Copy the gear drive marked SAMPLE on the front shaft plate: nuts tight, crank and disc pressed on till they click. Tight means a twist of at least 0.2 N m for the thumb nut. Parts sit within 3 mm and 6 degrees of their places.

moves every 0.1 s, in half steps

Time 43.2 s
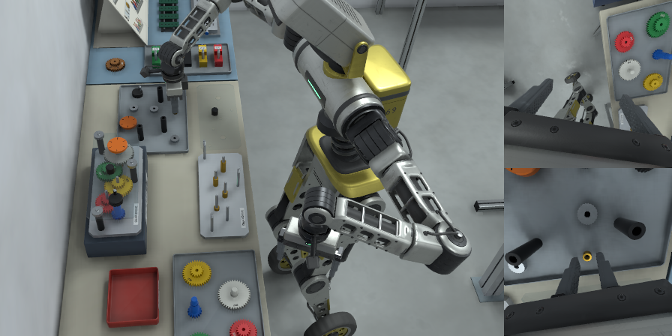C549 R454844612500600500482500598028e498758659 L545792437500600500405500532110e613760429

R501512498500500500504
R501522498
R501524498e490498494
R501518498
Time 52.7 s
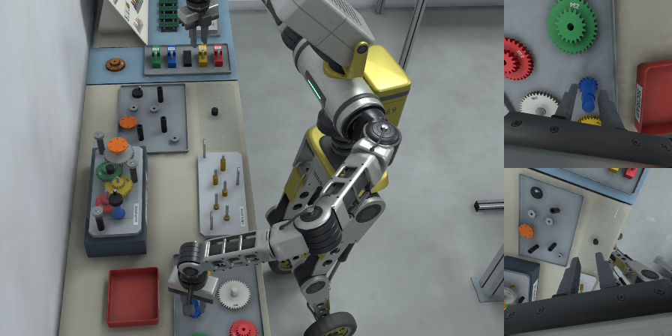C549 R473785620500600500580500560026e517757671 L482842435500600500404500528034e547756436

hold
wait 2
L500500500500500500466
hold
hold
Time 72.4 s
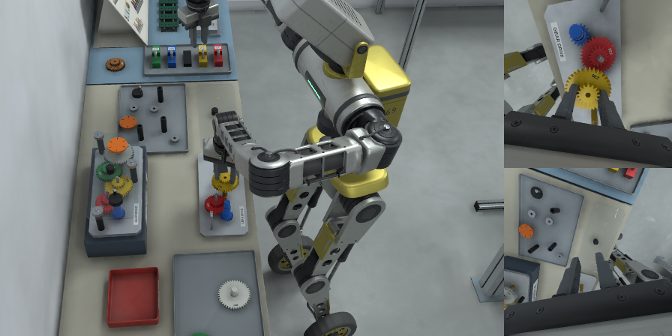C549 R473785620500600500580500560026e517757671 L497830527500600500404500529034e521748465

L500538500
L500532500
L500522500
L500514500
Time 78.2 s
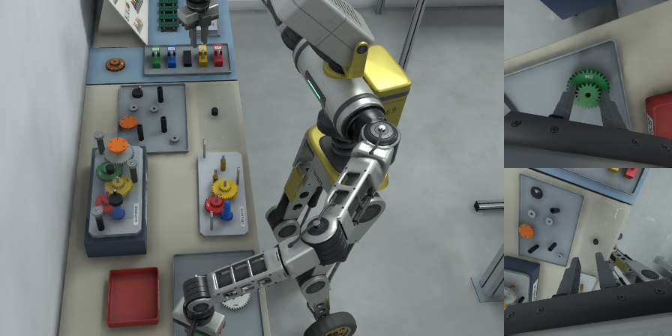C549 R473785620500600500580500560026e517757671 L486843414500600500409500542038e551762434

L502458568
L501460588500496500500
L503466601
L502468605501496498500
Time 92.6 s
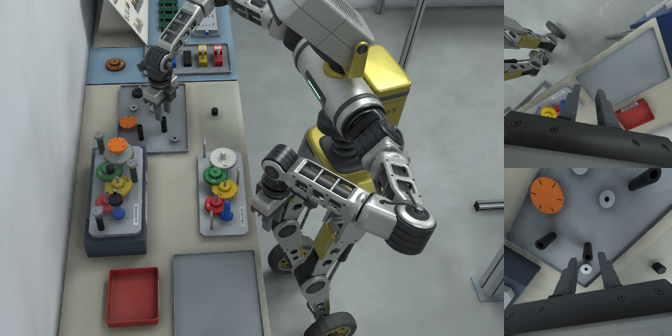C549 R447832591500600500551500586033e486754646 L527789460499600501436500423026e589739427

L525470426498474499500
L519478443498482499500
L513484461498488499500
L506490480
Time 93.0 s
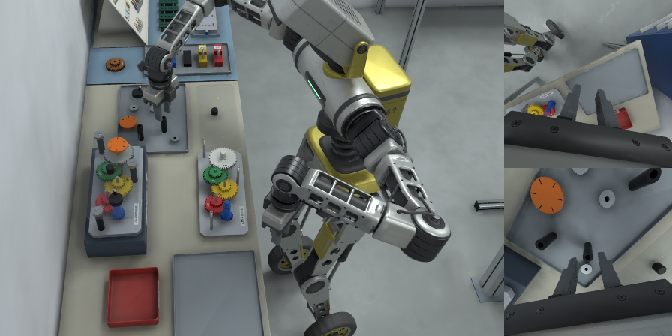C549 R447832591500600500551500586033e486754646 L531785450499600500447500415026e597744426

L500498493498498499500
hold
hold
R500516500
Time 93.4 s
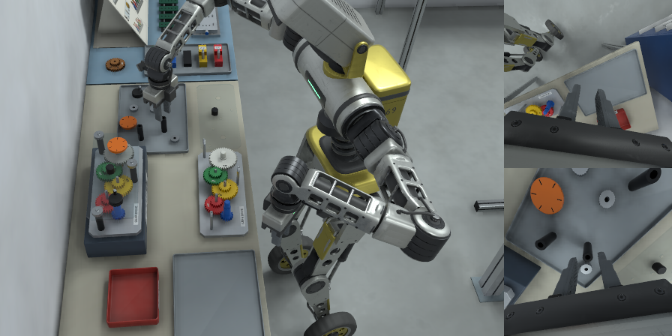C549 R447832591500600500551500586033e486754646 L531785449500600500447500415026e597744426

R500532500
R500534500
R500526500
R500516500
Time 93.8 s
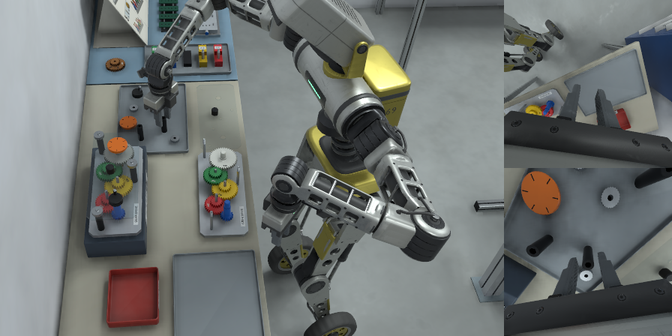C549 R447838591500600500551500586033e485756645 L531785449500600500447500415026e597744426

hold
hold
hold
R500498500500500500467
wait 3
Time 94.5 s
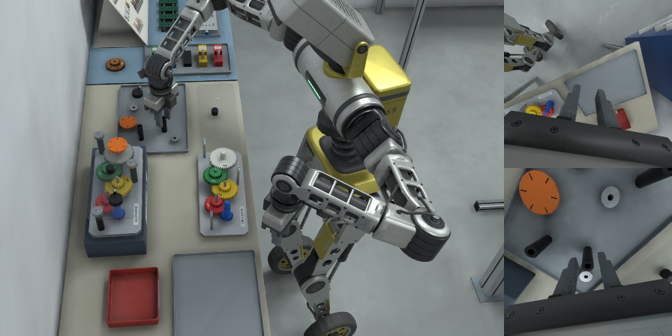C549 R447839591500600500551500586033e485756645 L531785449500600500447500415026e597744426

hold
hold
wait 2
R502492497
R504478490500498500500e502484501
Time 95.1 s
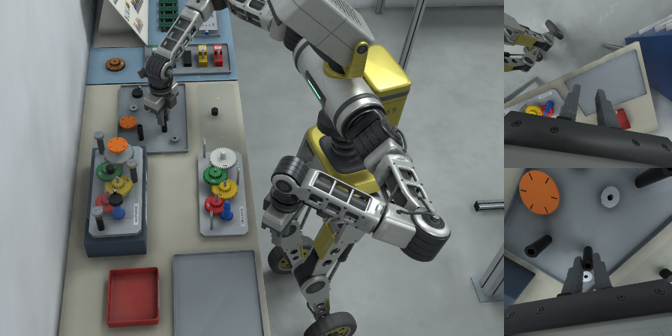C549 R447838590500600500551500586017e485756645 L531785449500600500447500415026e597744426

R513470472500494500500
R525474445500488500500
R535476423500484500500
R540478410500480500500 L500500500
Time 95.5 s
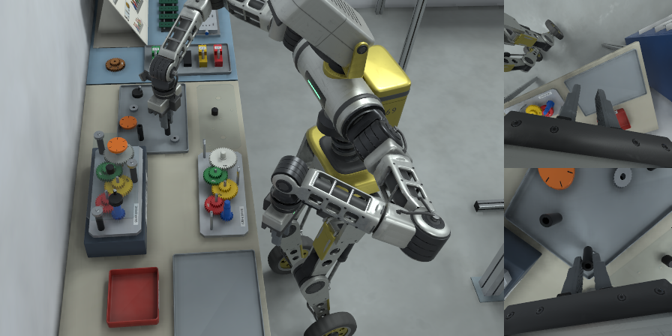C549 R452832580500600500544500590017e482753641 L531785449500600500447500415026e597744426

R544478405500480500500
R545478403500480500500e470486431
R545478403498480499500e473482426
R545478403498480499500
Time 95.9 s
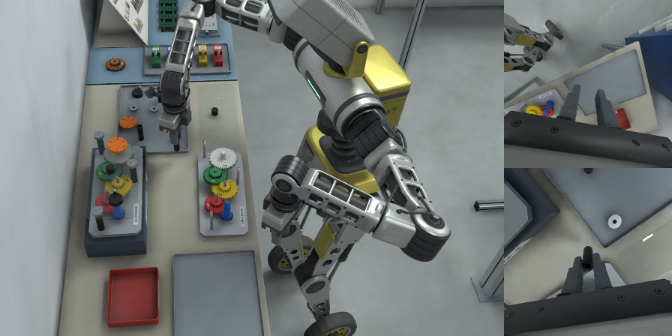C549 R461827559500600500530500595017e476750626 L531785449500600500447500415026e597744426

R545478403500478500500
R544478405500478500500
R545478403498480499500
R545478403498480499500
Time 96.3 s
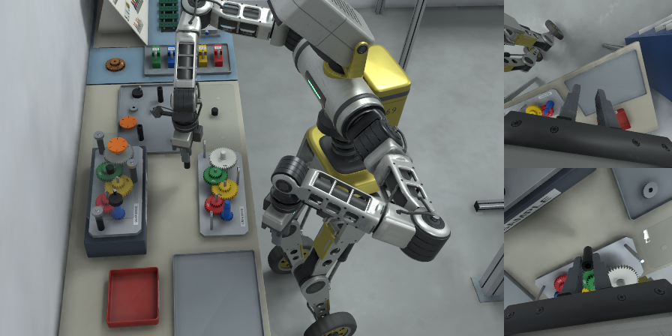C549 R470823538500600500515500599017e472748608 L531785449500600500447500415026e597744426

R544478405500480500500
R544478405500480500500
R543478402500480500500e516490404
R543480402498478499500
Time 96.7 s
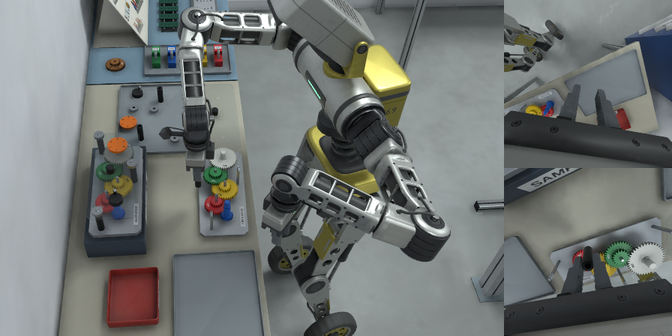C549 R480818518500600501500499600017e474747587 L531785449500600500447500415026e597744426

R541480408497480501500
R538484420499482502500
R530488434499486502500
R521494452500490500500
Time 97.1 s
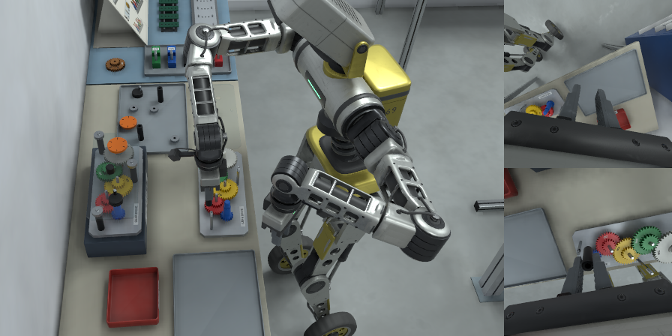C549 R487815502500600500488500599017e480747571 L531785449500600500447500415026e597744426

R513498472
R505500489498498499500
hold
hold
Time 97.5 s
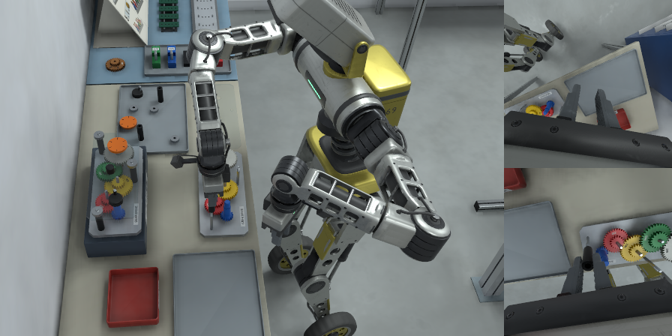C549 R489814496500600500484500599017e481748567 L531785449500600500447500415026e597744426

hold
R500506500
R499512502
R500518500
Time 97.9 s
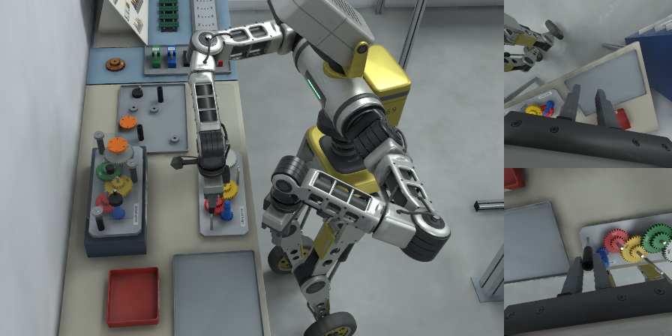C549 R489816496500600500484500599017e481748567 L531785449500600500447500415026e597744426

R500522500
R500532500
R500544500
R500550500
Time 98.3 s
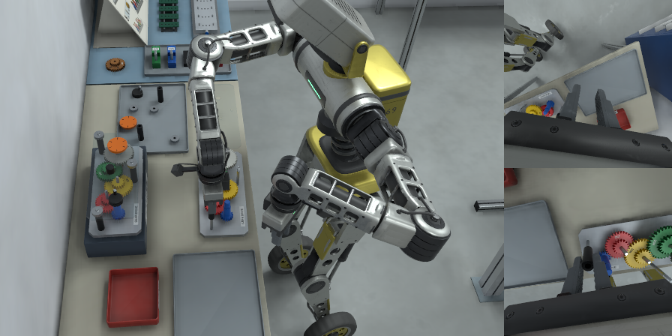C549 R489824496500600500484500599017e481752567 L531785449500600500447500415026e597744426

R500552500
R500550500
R500546500
R500534500
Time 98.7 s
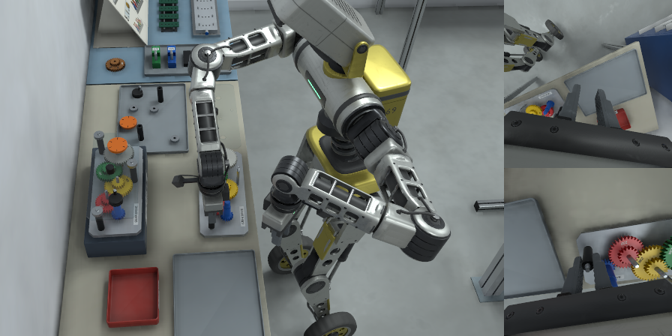C549 R489834496500600500484500599017e482758565 L531785449500600500447500415026e597744426

R500522500
R500512500
hold
hold
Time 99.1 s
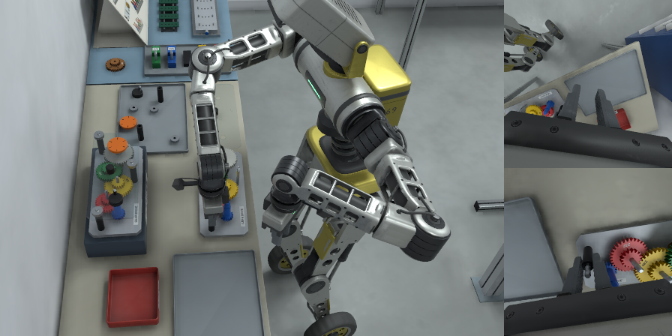C549 R489836496500600500484500599017e482759565 L531785449500600500447500415026e597744426

R500500500500500500516
hold
hold
hold
R500492500
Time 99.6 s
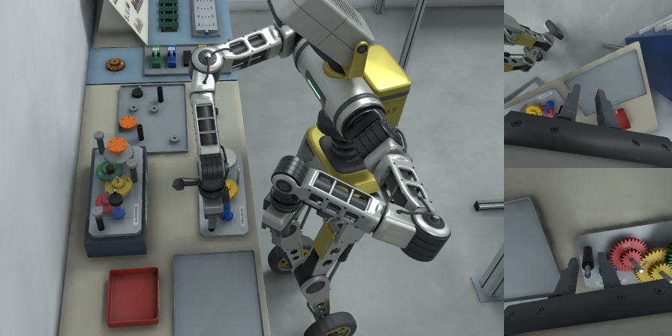C549 R489836496501600500484500599033e482759565 L531785449500600500447500415026e597744426

R499476502
R499458502
R498442503
R491442522
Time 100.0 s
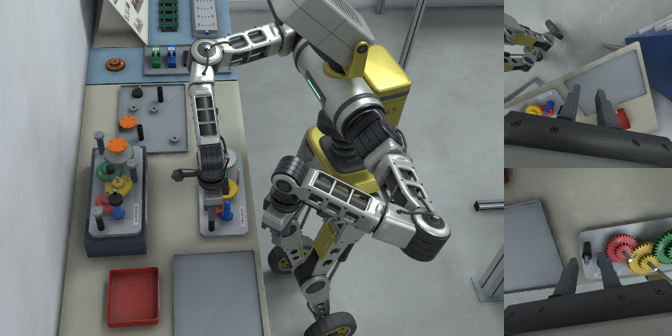C549 R489828497500600500484500599033e481755566 L531785449500600500447500415026e597744426

R480456554
R469476580
R462494594
R461504599
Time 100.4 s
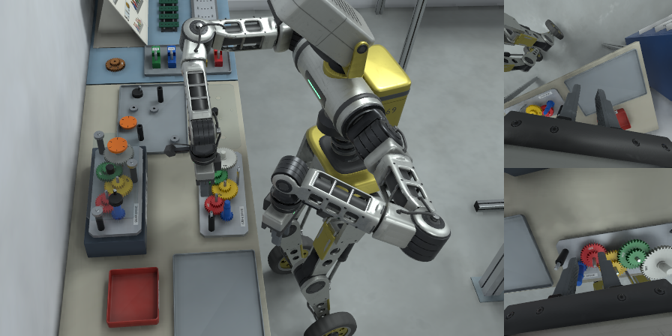C549 R482822515500600499484501599033e475750582 L531785449500600500447500415026e597744426

R462506601
R462508601502500501500e489490597
R462508601e495494594
R461508599e501498595
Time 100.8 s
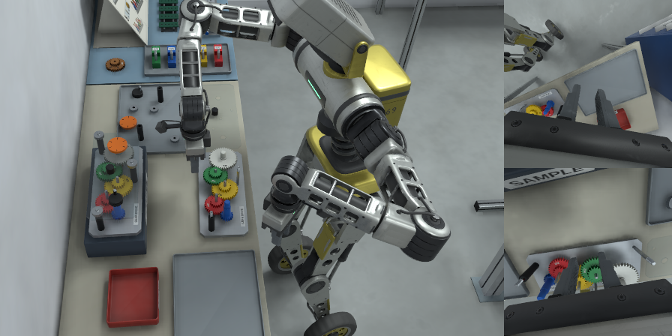C549 R475823534500600500484500599033e472748603 L531785449500600500447500415026e597744426

R461508599e508500592
R463508600e515498592
R462506601
R460506600
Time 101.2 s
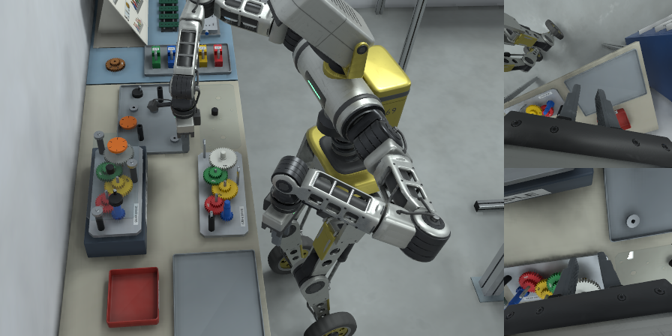C549 R466825558500600500484500599033e475748624 L531785449500600500447500415026e597745426

R460508600
R461508599
R461508599
R460506600
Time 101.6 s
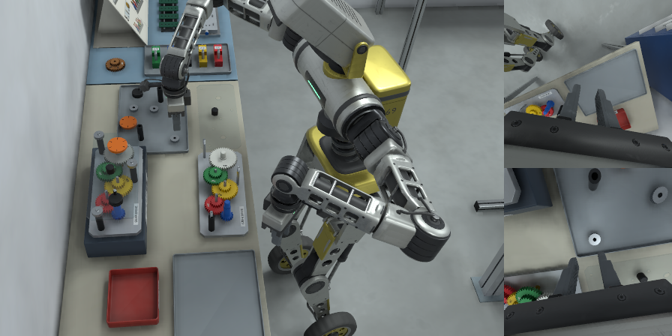C549 R458827579500600500484500599033e483751641 L531785449500600500447500415026e597744426

R462508601
R462508601e543502556
R463508600
R461506599
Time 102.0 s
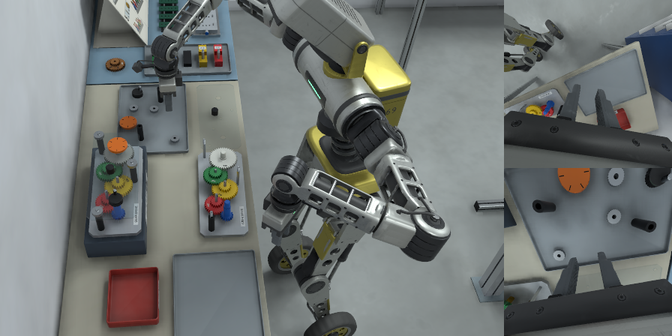C549 R450828601500600500484500599033e492752654 L531785449500600500447500415026e597744426

R460508600
R462508594
R468508584
R476510565
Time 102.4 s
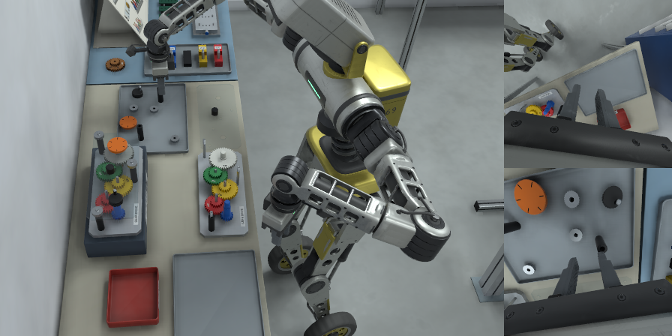C549 R443830620500600500484500599033e499755660 L531785449500600500447500415026e597744426

R483512546
R490510524
R496504510
R499500502
